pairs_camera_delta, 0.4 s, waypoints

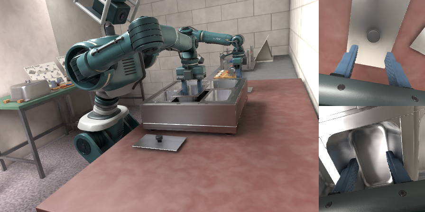R 139 -42 989, 12 95 30, 90 2 -43, 49. L 453 -158 1360, 13 94 30, 45 -33 83, 48. Base. Camera 383, -14 -95 -29

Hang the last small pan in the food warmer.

R: position x=+3 y=+23 z=+7 rotation rx=-0.4 ry=+0.4 rz=+0.2 grip=+6 | L: position x=+0 y=+0 z=+0 rotation rx=-0.1 ry=+0.0 rz=-0.2 | base forward=+0 left=+0 turn_left=+0.0
